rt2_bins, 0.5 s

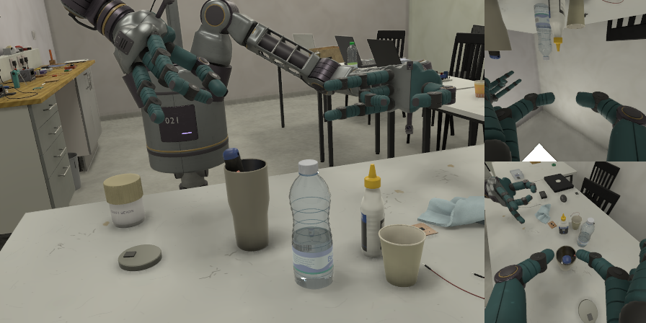R 946 243 355, 23 75 -62, 96 -28 2, 52, tips 0 -42 232, 37 163 207, 0 39 234, -37 164 207. L 891 656 284, 92 -40 0, 40 92 0, 45, tips 0 38 208, 37 -164 206, 0 -35 211, -37 -161 209. Camera 1927 375 511, -95 -7 -31, -5 99 -9

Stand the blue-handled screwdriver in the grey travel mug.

1 128 128 128 128 128 128 189 128 128 128 128 128 128 128 128 128 128 128 128 128 128 128 128 128 128 198 128 128 128 128 128 128 128 128 128 128 128 128
